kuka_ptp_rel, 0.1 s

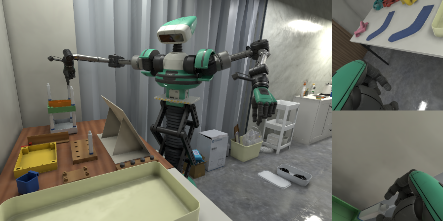R joints 81 87 -73 75 -129 106 -79, 332 -711 317, -3 -1 -100, -51 -86 2, 18, tips 15 24 124, 16 70 125, 7 44 74, -10 40 65, -21 38 58. L joints 50 122 -66 121 78 -36 40, 341 534 270, 0 -1 -100, -91 -40 0, 11, tips 15 -28 124, 16 -65 125, 6 -43 74, -10 -41 66, -21 -39 60. Torso joints 339. Base. Camera 1141 546 479, -85 -46 -25, -49 87 4

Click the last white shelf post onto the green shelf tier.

R: PTP_REL {A1 0.30, A2 -0.07, A3 0.27, A4 -0.07, A5 -0.25, A6 0.43, A7 -0.36}
R: GRIP(17.8)
L: GRIP(11.7)
